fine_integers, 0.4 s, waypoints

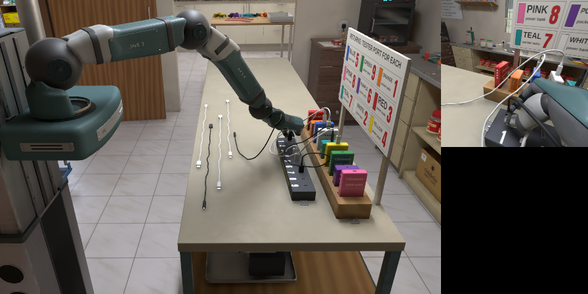R 663 452 64, 6 57 -82, 100 -2 6, 3, tips 15 33 125, 16 57 126, 6 46 63. Base. Camera 441 -782 639, -3 89 -45, 100 2 -1
66338,45168,6408,-19022,-18900,-6557,315,1491,3318,12471,1587,5717,12596,626,4550,6330,0,0,0

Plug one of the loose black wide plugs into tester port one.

66204,45013,5227,-19013,-19386,-5907,0,1991,7018,10671,2387,2117,10596,618,4544,6308,2,0,-3
